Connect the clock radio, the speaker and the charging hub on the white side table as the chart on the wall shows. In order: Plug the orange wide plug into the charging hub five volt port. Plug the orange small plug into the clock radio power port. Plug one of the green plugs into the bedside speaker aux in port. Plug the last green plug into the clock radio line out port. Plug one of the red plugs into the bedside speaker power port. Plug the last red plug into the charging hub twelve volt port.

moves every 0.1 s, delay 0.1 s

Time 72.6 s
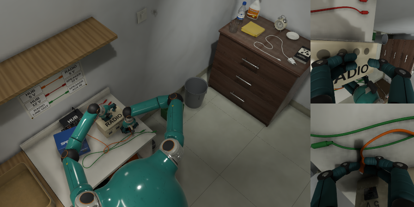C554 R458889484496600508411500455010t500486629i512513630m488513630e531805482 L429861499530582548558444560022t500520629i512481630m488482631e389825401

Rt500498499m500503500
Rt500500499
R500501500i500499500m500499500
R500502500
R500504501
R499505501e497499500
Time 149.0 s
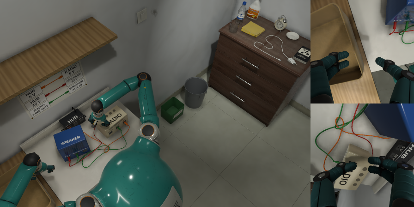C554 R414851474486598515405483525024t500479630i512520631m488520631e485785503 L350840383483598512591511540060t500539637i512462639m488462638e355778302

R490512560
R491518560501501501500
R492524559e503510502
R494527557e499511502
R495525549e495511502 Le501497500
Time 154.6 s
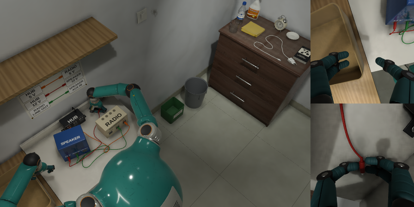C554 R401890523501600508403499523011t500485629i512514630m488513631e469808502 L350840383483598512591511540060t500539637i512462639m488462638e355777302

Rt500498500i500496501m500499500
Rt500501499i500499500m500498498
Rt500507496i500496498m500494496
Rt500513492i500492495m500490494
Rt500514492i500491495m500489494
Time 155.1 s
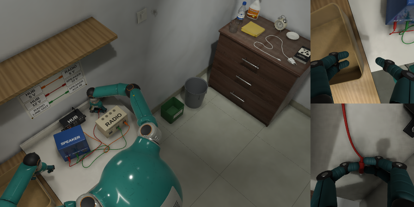C554 R400890523501600508403499523007t500486629i512510629m488510630e469808502 L350840383483598512591511540060t500539637i512462639m488462638e355777302

R501499500t500513492i500489495m500488494
R501496500
R500491500t500513492
R500486500i500489494m500487493
R500484500
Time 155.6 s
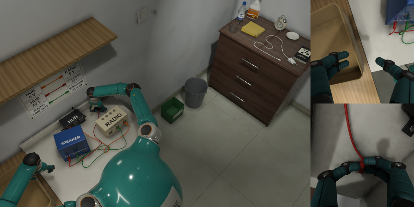C554 R401888523502600508403500523004t500488628i512510630m488509630e469807502 L350840383483598512591511540060t500539637i512462639m488462638e355777302

R500484500
R500488500
hold
hold
hold
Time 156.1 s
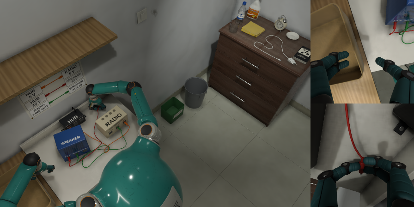C554 R401882523502600508403500523004t500488628i512510630m488509630e471804502 L350840383483598512591511540060t500539637i512462639m488462638e355777302

R500500500
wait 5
R500498497501497501500
R500495492502493503500
R499492485504487505500
R500489479505481507500
R498486471507475509500
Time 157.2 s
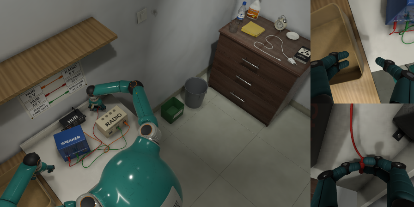C554 R401880520497599512401495513004t500488628i512510630m488509630e474802503 L350840383483598512591511540060t500539637i512462639m488462638e355777302

R496486467508471509500e520486503
R492490465506469506500
R487497466503468501500
R480505469499468497500
R476511471496470494500
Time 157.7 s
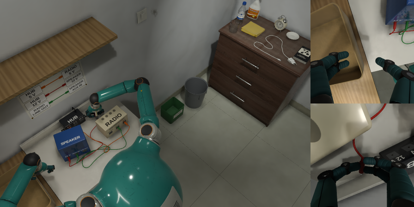C554 R397875503477596515410485460004t500488628i512510630m488509630e481797505 L350840383483598512591511540060t500539637i512462639m488462638e355777302

R477514476494474494500
R480514481494478494500
R485511487495484496500
R490506491496490498500
R496503496498496499500
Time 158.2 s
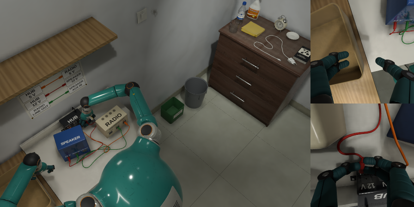C554 R386881490484599497435487425004t500488628i512510630m488509630e467804501 L350840383483598512591511540060t500539637i512462639m488462638e355777302

R499501499
R500500500500500500500
hold
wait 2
R499500501
R497500502
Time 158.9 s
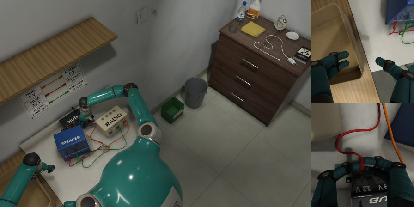C554 R385882489485599495438487423004t500488628i512510630m488509630e465805501 L350840383483598512591511540060t500539637i512462639m488462638e355777302

R495499503500501500500
R493499504
R494499503501501500500
R496499502
hold
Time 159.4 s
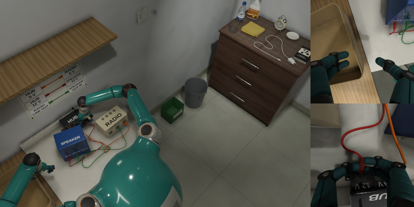C554 R382881491485599495437487424004t500488628i512510630m488509630e463805500 L350840383483598512591511540060t500539637i512462639m488462638e355777302

R499500500
hold
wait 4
R499500501
R497500502
R495500504e495498498
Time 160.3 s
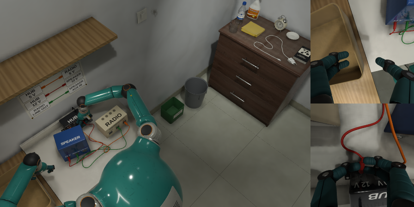C554 R381881491485599496437487424004t500488628i512510630m488509630e463805499 L350840383483598512591511540060t500539637i512462639m488462638e355777302

R495500505
R496499505
R497500504
hold
hold
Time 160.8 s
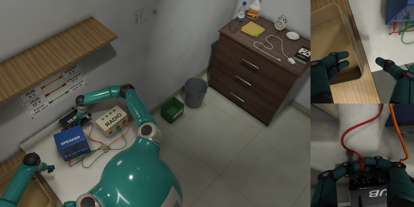C554 R380881493486599496437487424004t500488629i512510630m488509630e461805499 L350840383483598512591511540060t500539637i512462639m488462638e355777302

hold
R498499503
R496499504
R494500506
R493500508
R493499509
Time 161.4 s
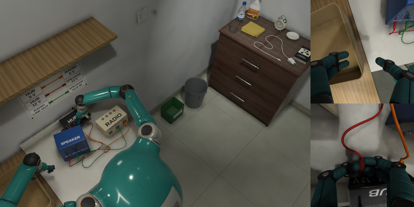C554 R379882493486599495437487424004t500488629i512510630m488508630e460806498 L350840383483598512591511540060t500539637i512462639m488462638e355777302

R493499509
hold
hold
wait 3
R497499504
R499499502
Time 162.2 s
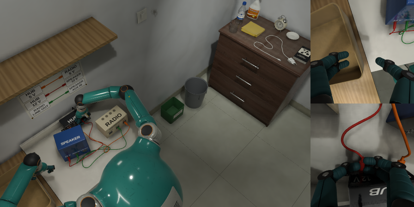C554 R378882494486599495437487424004t500488629i512510630m488508630e459806498 L350840383483598512591511540060t500539637i512462639m488462638e355777302

R501499499
R502499497
R502499497
hold
hold
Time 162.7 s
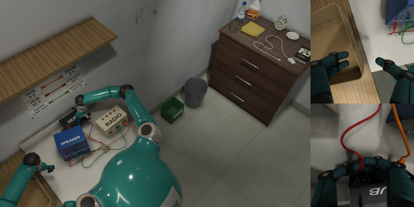C554 R378881494485599496437487424004t500488629i512509630m488508630e460806498 L350840383483598512591511540060t500539637i512462639m488462638e355777302

Rt500513492i500490495m500489494
Rt500505497i500498498m500497497
Rt500496500i500506500m500507500
Rt500493501i500509501m500510500
Rt500492501i500509501m500510501
Ri500506501
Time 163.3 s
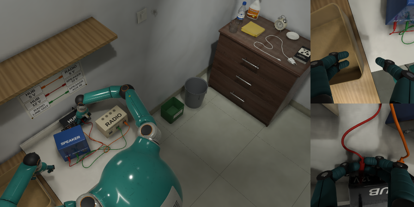C554 R379881494485599496437487424011t500485629i512513630m488513630e460806498 L350840383483598512591511540060t500539637i512462639m488462638e355777302

Rt500498500i500502500m500502500
hold
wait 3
R501498500
R502495500
R502490500
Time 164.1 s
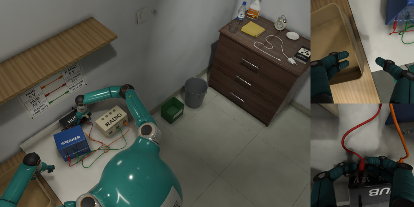C554 R379881493485599496437487424022t500480630i512519631m488519631e461805499 L350840383483598512591511540060t500539637i512462639m488462638e355777302

R504485499
R506480497
R506480497
R505484497e504488501
R504491498
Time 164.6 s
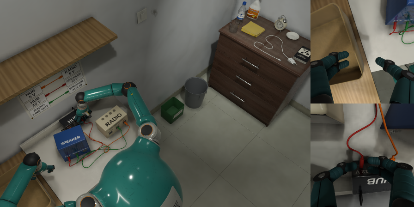C554 R381873493485599496437487424022t500480630i512519631m488519631e464801500 L350840383483598512591511540060t500539637i512462639m488462638e355777302

hold
R500500500
hold
hold
R500500500
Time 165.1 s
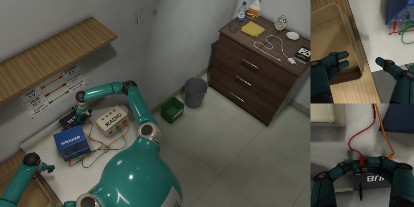C554 R382870492485599496437487424022t500480630i512519631m488519631e465799500 L350840383483598512591511540060t500539637i512462639m488462638e355776302

Rt500497500i500504500m500504500
R500497500t500489500i500512500m500512500
R500492500t500484505i500519508m500519508
R500486500t500484508
R502482500
R507477502502500502500
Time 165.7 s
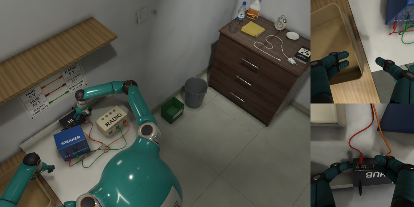C554 R382866492485599496437487424056t500464635i512536638m488536638e465797500 L350840383483598512591511540060t500539637i512462639m488462638e355776302

R514475505505501504500t500499501
R525477508509502505500
R535480510513502507500
R545484514515503508500
R553488517515503508500
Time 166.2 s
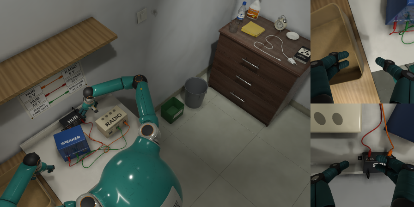C554 R392855496477597509436492424059t500461638i512538639m488538639e479790503 L350840383483598512591511540060t500539637i512462639m488462638e355776302

R558491518512503505500
R559492519509504503500
R559492520506504499500
R559491520503504496500
R558491521500504493500
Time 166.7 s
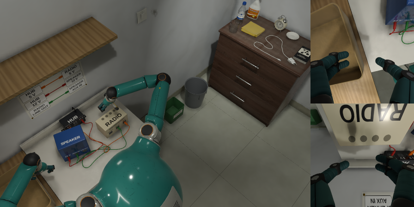C554 R426848508471591531431503428059t500461637i512538639m488538639e513784502 L350840383483598512591511540060t500539637i512462639m488462638e355776302

R558491521497504492500
R556491520495503492500
R553492519494503492500e533498480
R545493517494502492500
R535494514495502494500
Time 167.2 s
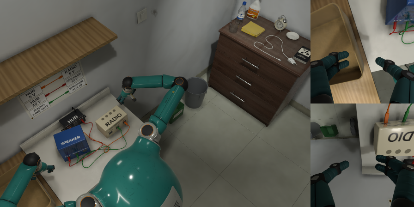C554 R456844519486595526427508432059t500461637i512538639m488538639e537780491 L350840383483598512591511540060t500539637i512462639m488462638e355777302

R525496510496501495500
R516498506497501496500
R508499503
hold
hold
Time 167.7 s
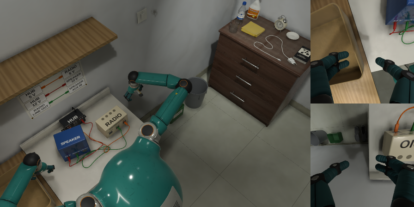C554 R466842523492597521427509433059t500461637i512538639m488538639e542780487 L350840383483598512591511540060t500539637i512462639m488462638e355777302

hold
hold
hold
hold
hold
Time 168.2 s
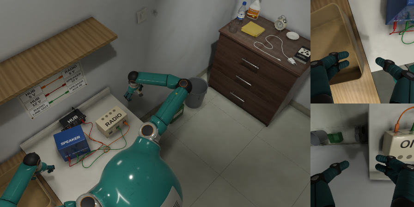C554 R466842523493597521427509433059t500461637i512538639m488538639e542780487 L350840383483598512591511540060t500539637i512462639m488462638e355777302

hold
hold
hold
hold
hold
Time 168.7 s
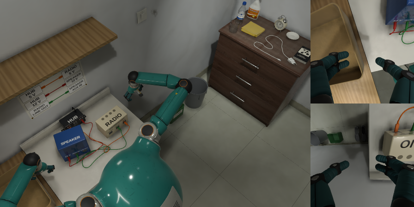C554 R466842523493597521427509433059t500461637i512538639m488538639e542780487 L350840383483598512591511540060t500539637i512462639m488462638e355777302

done
